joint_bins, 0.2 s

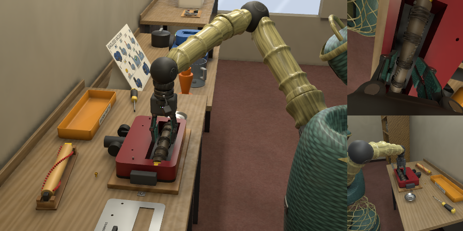R joints 146 45 48 120 124 77 -32, 591 -198 45, -1 0 -100, 100 -3 -1, 48. Torso joints 403. Camera 432 1051 744, 9 -89 -44, -99 -11 2

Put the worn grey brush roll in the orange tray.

126 128 127 130 125 125 129 109 128
